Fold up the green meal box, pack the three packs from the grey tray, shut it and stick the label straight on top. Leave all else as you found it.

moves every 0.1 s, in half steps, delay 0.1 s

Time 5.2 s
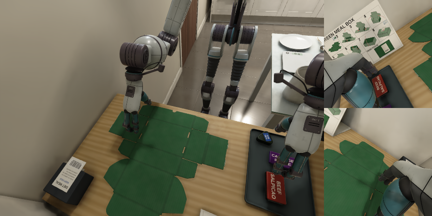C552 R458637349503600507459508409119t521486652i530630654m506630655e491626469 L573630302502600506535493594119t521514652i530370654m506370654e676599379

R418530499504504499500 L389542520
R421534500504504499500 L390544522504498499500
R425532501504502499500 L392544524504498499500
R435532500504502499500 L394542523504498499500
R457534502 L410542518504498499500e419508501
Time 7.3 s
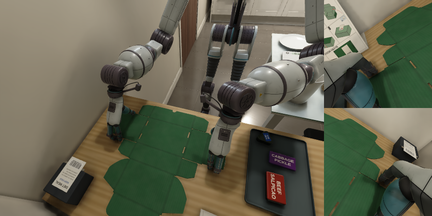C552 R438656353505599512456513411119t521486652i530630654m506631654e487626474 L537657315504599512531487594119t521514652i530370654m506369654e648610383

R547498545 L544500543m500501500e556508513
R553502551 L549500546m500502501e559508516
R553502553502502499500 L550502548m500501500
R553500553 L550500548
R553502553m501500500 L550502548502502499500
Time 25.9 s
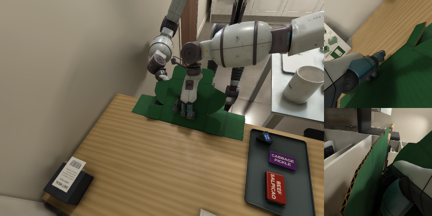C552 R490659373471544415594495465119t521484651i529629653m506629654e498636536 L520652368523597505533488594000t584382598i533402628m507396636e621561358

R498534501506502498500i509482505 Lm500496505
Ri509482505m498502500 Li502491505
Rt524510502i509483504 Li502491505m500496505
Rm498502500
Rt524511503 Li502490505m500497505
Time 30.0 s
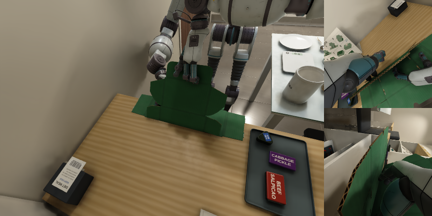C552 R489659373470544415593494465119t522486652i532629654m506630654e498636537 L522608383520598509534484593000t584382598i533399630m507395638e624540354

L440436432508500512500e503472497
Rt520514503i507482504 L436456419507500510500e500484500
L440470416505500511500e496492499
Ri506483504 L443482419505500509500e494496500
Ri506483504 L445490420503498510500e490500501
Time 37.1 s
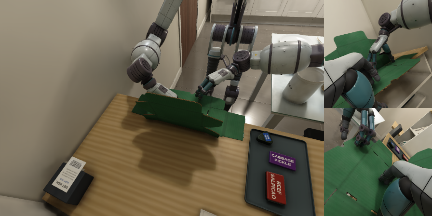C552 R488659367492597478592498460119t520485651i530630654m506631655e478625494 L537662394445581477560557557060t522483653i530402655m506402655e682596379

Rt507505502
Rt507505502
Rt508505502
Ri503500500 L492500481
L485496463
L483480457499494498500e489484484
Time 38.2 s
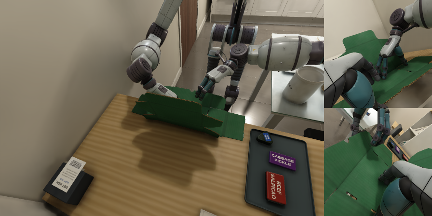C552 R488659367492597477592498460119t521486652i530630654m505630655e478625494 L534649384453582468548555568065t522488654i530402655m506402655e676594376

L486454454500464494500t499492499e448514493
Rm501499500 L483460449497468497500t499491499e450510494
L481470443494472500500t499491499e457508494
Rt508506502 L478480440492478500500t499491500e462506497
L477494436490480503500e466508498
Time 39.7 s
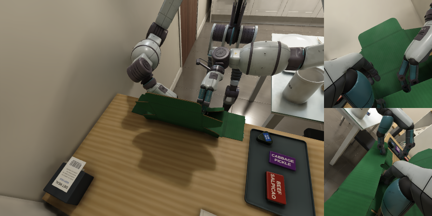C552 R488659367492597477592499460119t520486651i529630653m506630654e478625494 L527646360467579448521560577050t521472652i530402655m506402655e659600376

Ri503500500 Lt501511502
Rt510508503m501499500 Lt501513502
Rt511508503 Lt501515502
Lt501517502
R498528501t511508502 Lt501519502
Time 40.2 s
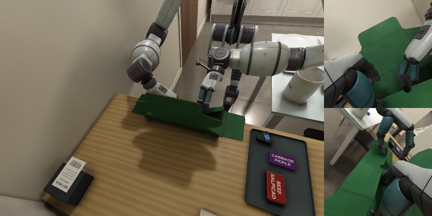C552 R488659367492597477592498460119t521486652i529630653m506630654e478625494 L527646360467579448521560577051t521474652i530402655m506402655e659600376

Ri503500500 Lt501520502
Lt501521502
Ri504500500 Lt501522501
Rm501500501 Lt501523501
Rt511509503 Lt501524500
Rt511509502 Lt501525500
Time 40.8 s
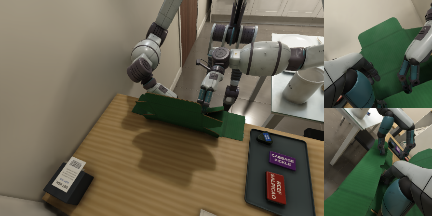C552 R488659367492597477592498461119t521485651i530629654m506630655e478625493 L527645360467579448521560577055t521477653i530402655m506402655e659600376

Rt511507502i503501499 Lt501525500
Rt511506501
Rt511505501i503502499
Lt501518499
Rt511505501i503503498m499500500
Lt501515499
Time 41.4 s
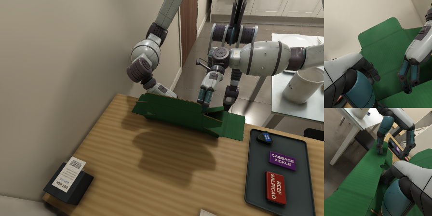C552 R488659367492597477592499461119t521486651i530630653m506630655e478625493 L527645360467579448522560577065t521488654i530402655m506402655e659600376

Rt512505501i503504498
Rt514505501 Lt501511499
Lt501510499
Rt513504501i503504498m500499500 Lt501508500
Rt512504501i503505498 Lt501506500
Rt511504501 Lt501504500
Rt510505501 Lt501502500
Rt509505501 Lt501501500
Rt508505501i503505498 Lt501500501
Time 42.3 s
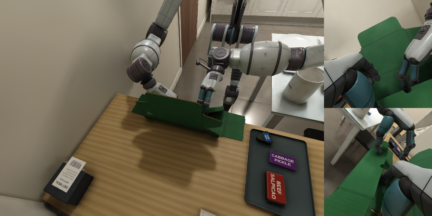C552 R488659367491597478592499461119t521486651i530632653m506631654e477625493 L527646360467579449522559578066t521489653i530402655m506402655e660600376

Lt501499501
Rt507504501m500498501 Lt501498501
Ri503505497 Lt501497501
Rt506504500m500497501 Lt501496500
Rt505504501i503504498m500497501 Lt501495500
Ri503504498 Lt501495500
Rt504505501m500497501 L497516490t501494500
Rt508506501i503505497 L498498492
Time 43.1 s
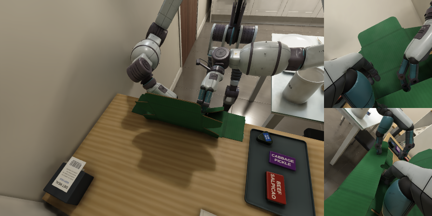C552 R488659367492597477592499460119t520485650i530631653m505630655e478625494 L527646360467579449522559578064t521486653i530402655m506402655e660600376

Rt506506501 L500480500t500493500e503490495
Rm501497500 L507468523500506500500e512484492
Ri502505497 L521472548506512498500t500494500e529482493
L547486561509512495500e550488500
Ri501504498m501497501 L570494554508508493500t500498500e566488505
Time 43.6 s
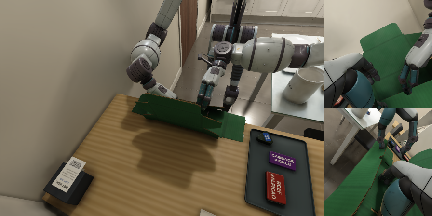C552 R488659367491597478592499460119t522485650i531632653m505631654e477625494 L530640366466580451526558577057t522479653i530402655m506402655e665597375

Ri501504498 L594502543508502493500t500502500e583486513
L610508532507496494500t499503500e593484518
Ri500504498 L616522526507494494500t499504500e597486525
L612536527507494494500e593490531
L597552532505494494500e577498536
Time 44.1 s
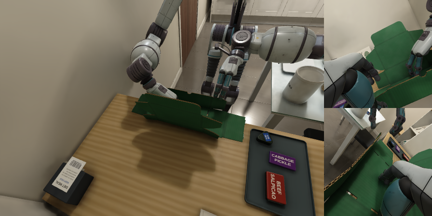C552 R488659367491597478592499460119t521485650i531632653m505630654e477625494 L555641376470584456528552580059t521481653i530402655m506402655e687593379

Rm502497501 L577564536505494494500e556508535
L543568533e527520529
L517564528e504526522
L501540516
Ri500505497
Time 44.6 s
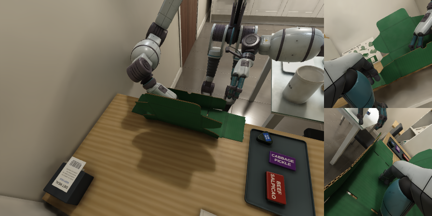C552 R488659367491597478592499460119t521485650i530632653m505630655e477625494 L569655384473586456527550582060t521482653i530402655m506402655e694597386

Ri500505497m503497500
Ri500504497
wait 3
L499504498
Rm502498501
hold
hold
Rm501498501
L495504497
L480512489502500499500
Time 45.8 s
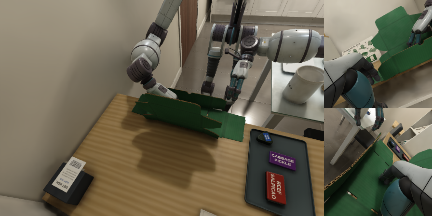C552 R488659367491597478592499460119t521485650i530632653m506630654e477625494 L569656385473586457527550582060t521482653i530402655m506402655e694597386

L463520480506500498500
Rm501498501 L452522466510498499500
L450518457514496498500e458502479
L452504445520492498500e459492473
Rm501499501 L453490441524488497500e460486470
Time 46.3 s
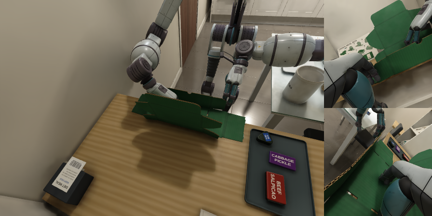C552 R488659367491597478592499460119t521485650i530632653m506630654e477625494 L560660378475589462525544586060t521482653i530402655m506402655e685599382

L447484447529484498500i500499500e450490473
L438482460530484497500e436496475
L431482479530484497500e427506480
L429482492527486498500i500497500e425512485
L433486512519488501500e427518494
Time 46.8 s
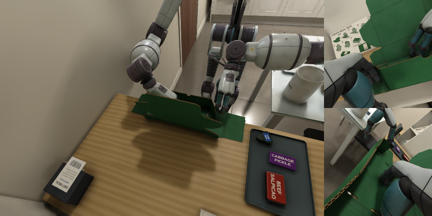C552 R488659367491597478592499460119t521485650i530632653m506630655e477625494 L546656369480596482513521597060t521483653i529403655m506402655e670598377

L438490524513492502500e435520500
L451494531509496503500i501499500e451520504
L467498529507498502500i501500499e466516506
L482502518504498501500e483510505
Le492504502
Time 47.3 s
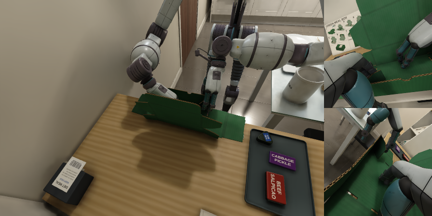C552 R488659367491597478592499460119t521485650i530632653m506630655e477625494 L534653376479597491508511599061t521483653i530400654m506402655e659602378

Rm501500501 Li501501500
L499504498
Li500502501
hold
hold
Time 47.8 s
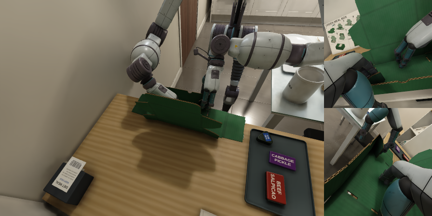C552 R488659367492597478592499460119t521486650i530632653m506630655e477625494 L534653377479597491507511599061t521483653i530401655m506402655e658603378

Li500502500
hold
Li499502500
hold
L501504496
L511506482498502499500
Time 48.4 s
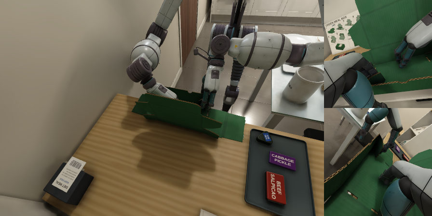C552 R488659367492597478592499460119t521486650i530632653m506630655e477625494 L534653377479597491507511599060t521483653i530402655m506402655e659602378

Rm502500500 L528508467493504498500
L549512461489508497500e557478494
Ri501504498 L565516466484510496500i500501499e572474495
Rm501501500 L567516480480510497500e571480502
L555516494481510499500i500499500e561488509
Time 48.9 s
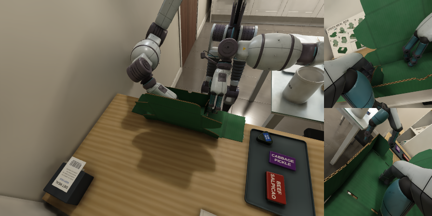C552 R488659367491597478592499460119t521486650i530632653m506630654e477625494 L545655370480597483513520597060t521483653i529403654m506402655e672598377

L532512501487508500500
hold
L499504498500500500500
hold
hold
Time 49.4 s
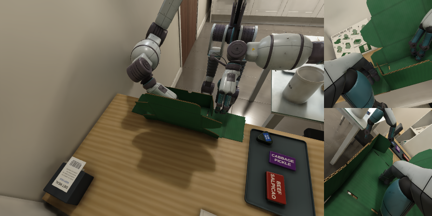C552 R488659367491597478592499460119t521486650i530632653m506630654e477625494 L551657370479595477517527595060t521483653i529402655m506402655e677597378

hold
L511494474509502503500
L526484446517504509500
L548472409529506514500e599420489
Ri501504498 L554470388537510520500e610402490
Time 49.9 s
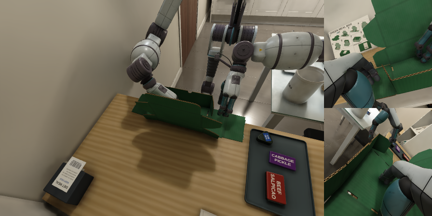C552 R488659367491597478592499460119t521486650i530632653m506630654e477625494 L555654362474596487518518597060t521483653i529402655m506402655e687590377

L532474361537514527500e589408490
Rm501501501 L499490354532518532500e547436490
L466500351523520535500e503460482
L453506355517518535500e474472474
L449510375514518533500e454478466
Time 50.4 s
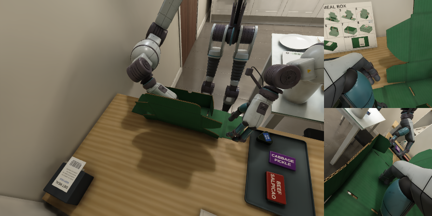C552 R488659367491597478592499460119t521486650i530632653m506630655e477625494 L554651329452586515531500595060t521483653i529402655m506402655e695574373

L452512393513516530500e442468459
L457512419510514526500e436458454
L464506448506510519500e445456462
L473508479506508513500e458464471
L474508497505508509500e459460475
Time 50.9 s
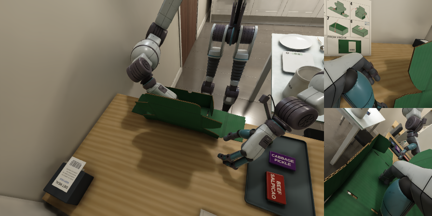C552 R488659367491597478592499460119t521486650i530632653m506630655e477625494 L544653313439574529542499591060t521483653i529402655m506402655e682564363

L476508497505508509500e451448469
L472508498505508509500e428424461
L477512494505506509500e406402457
Rm501501500 L482506489504506507500e404408466
L481504487504506505500t503500500e417440479
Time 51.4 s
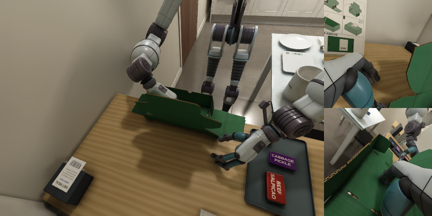C552 R488659367491597478592499460119t521486650i530632653m506630655e477625494 L538653313435567535548500588060t520483653i529402655m506402655e663545354

L478510504506508507500e445482491
L473512529508510512500e477520500
L482516551508510514500e517548508
L500512565508506514500e552552514
L514506567508502514500
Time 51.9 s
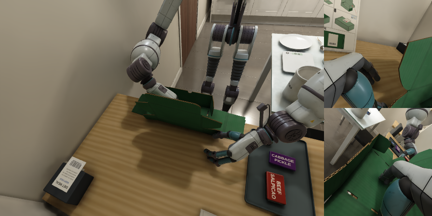C552 R488659367491597478592499460119t521486650i530632653m506630654e477625494 L534655322432559544554500584059t521482653i529402655m506402655e661549354

Ri500504498 L508500569510502514500
Rm500501500 L489500570511504516500t500502500
L467500564511506517500
L448504551513508515500
L433500534512512513500t501502500
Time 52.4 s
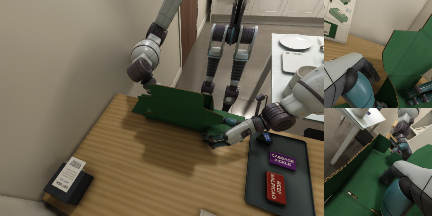C552 R488659367491597478592499460119t521486650i529632652m505630654e477625494 L531654339427546551557500582060t521482653i529402655m506402655e665557357

L432500516510512512500
Rm501501501 L440502503507512510500e432510495
L457504496506508507500e454514499
Ri501503498 L477504494t501500501e480510502
hold
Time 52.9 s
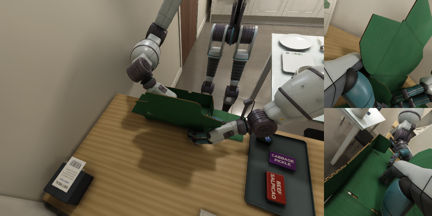C552 R488659367491597478592499460119t521486650i530632653m506630655e477625494 L518653341429537559564500577061t522484653i529402655m506402655e651559355

Ri502504498
Lt500499500
Lt500498500
Ri501504498m501501500
hold
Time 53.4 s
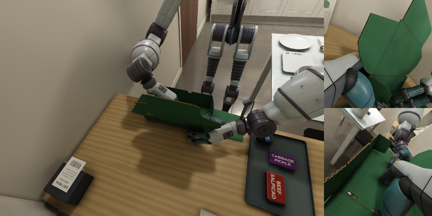C552 R488659367491597478592499460119t521486650i530632653m506630655e477625494 L519653341428537559564500577061t522483654i529402655m506402655e651560356

hold
Lt499498499
hold
hold
L508504498499498498500
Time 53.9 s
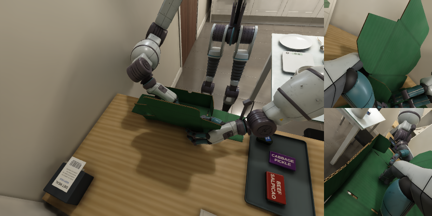C552 R488659367491597478592499460119t521486650i530632653m506630654e477625494 L519653341428537559564500577060t522482653i529402655m506402655e651560356

L527504500496494495500
L551504495493490492500
L566506485491488490500
L566506470490488488500
L553506461492492488500t500501500
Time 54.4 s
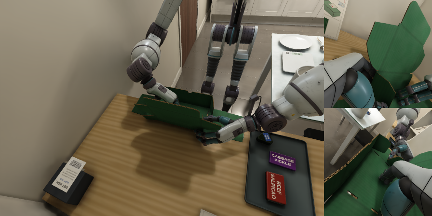C552 R488659367491597478592499460119t521486650i530632653m506630654e477625494 L531654338427546550557501582059t521481653i529402655m506402655e668560358

L532506466495496489500
L513504480
hold
hold
hold
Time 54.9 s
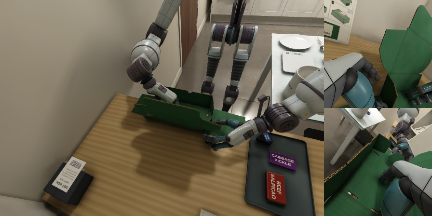C552 R488659367491597478592499460119t521486650i530632653m506630654e477625494 L536654334428550548556500583060t521482653i529402655m506402655e670557358

Rm501501501
hold
hold
hold
hold
hold
hold
Ri500504498m501501500
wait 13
Ri501504498
hold
hold
hold
hold
hold
hold
L521500502497502497500t500502500i500497500m500498500
L547496511496504493500t500506500i500494500m500494500e535468500
L577488527490512486500t500509500i500491500m500491500
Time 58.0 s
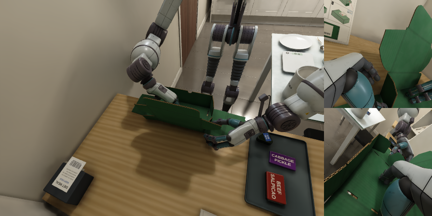C552 R488659367491597478592499460119t521486650i530632653m506630654e477625494 L540654335430553548557501582064t521484653i529399655m506400655e674555358

L589482549484522480500t500511500i500490500m500489500
L580478566477534473500t500512500i500489500m500489500
L556478577475542472500t500512500i500489500m500489500
L523472562471546473500t500512500i500489500m500489500
L500466542468546476500t501510501i500490500m500489500
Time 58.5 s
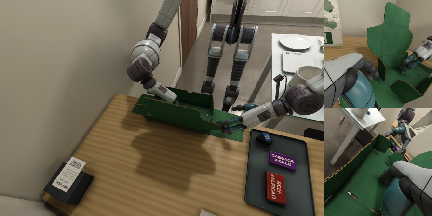C552 R488659367491597478592499460119t521486650i530632653m506630654e477625494 L557649351455574550576503565099t521502653i529382655m506383655e680533357

L480456518467548479500t501510500i500489499m500489500
L473454506467548481500t500508499i500492499m500491500e400386488
L466452499466548483500e415406496
L469458501464546484500e429422500
L469462501464546485500e430428504
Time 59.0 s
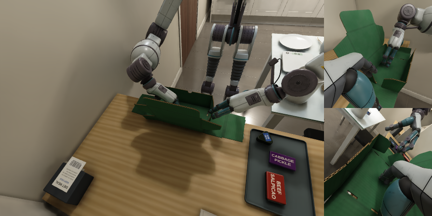C552 R488659367491597478592499460119t521486650i530632653m506630654e477625494 L553638354485592536595504529119t521513652i530371654m506371655e661508354

L466468499463546488500t500501500e435438505
L461478495460544493500e441456505
L458494492460542499500e451476502
L457502488460540506500
L456506484459540508500
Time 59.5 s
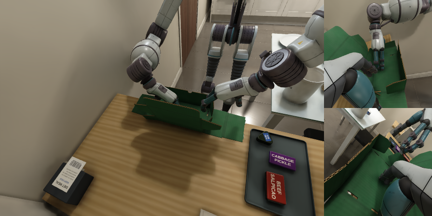C552 R488659367491597478592499460119t521486650i530632653m506630654e477625494 L544634352496600506600504491119t521514652i530371654m506370655e648499355

L456516486459540508500
L456526486461538508500
L470554490473526506500
L483580492487512504500
L494596495496504501500
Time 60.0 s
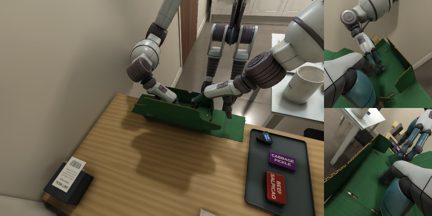C552 R488659367491597478592499460119t521486650i530632653m506631654e477625494 L536643349489598481594503465119t521514652i530371654m506370655e642509353

L498590494
L499574498
L499556498
L498544499
Rm501500501 L499538496
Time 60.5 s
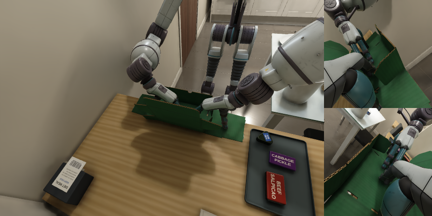C552 R488659367491597478592499460119t521486650i530632653m506630654e477625494 L536659348489597480593503464119t521515651i530371654m506370655e640523352

L499534498
Rm501500500 Li501499500m500499500
Lt503497501
Lt504496502
Li502499500m501498500
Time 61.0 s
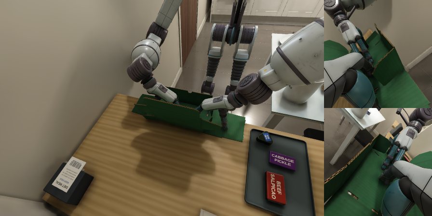C552 R488659367491597478592499460119t519486650i530632653m505630654e478625494 L536659349489597479594503465119t519516651i529371654m505371654e640524352

Ri502504498 Lt505495502i503499500
Ri502504498m503500501 Lt506495502i503499500
Ri502504498 Lm502498500
Lt507494502
Ri502504498e520514498 Lt507493502
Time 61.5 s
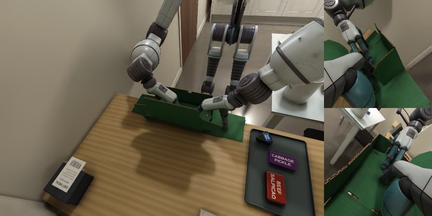C552 R488659367491597477592499460119t519486650i530632653m505630655e478625494 L536659348490597479594502465119t519516651i529370654m506370654e639523352

Ri502504498e539526492 Lt507493503i503499500
Rm503500500e555534488 Lt507492503
Ri502504498m504500500e560536484
Re560534484 Lt507491503
Lm500499501
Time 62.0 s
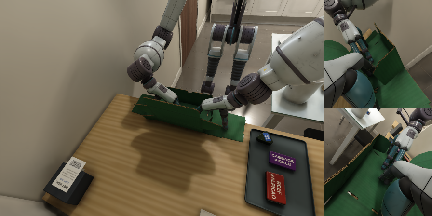C552 R488659367491597477592499460119t519486650i530632653m506631654e488631491 L536659348490597479594502465119t520516651i530370653m506369654e638522352

Lt508491503
Rm502499501
Lt508490503
hold
R499530498
R499528498t505511504i501501499m501498500 Lt508489503
R501516504t503515504i500495501m500495500e509506503 Lm499500500
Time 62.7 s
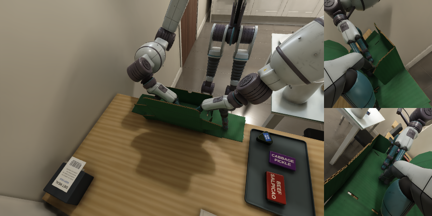C552 R488659367491597477592499460119t519486650i530632653m506631654e490632490 L536659348490597479593502464119t521515651i530370653m506369655e638522352

R501498510t502518503i500491501m500492500 Li501500500
R496480514500502494500t503520502i501488501m500489500 Lt508488504
R489466518500506494500t503515501i501489500m499489500 Li501501500m499500501
R464464525500518492500t501510500i500491500m499489500
R440472537499530490500t500509500i500491500m500489500 Lt506488504
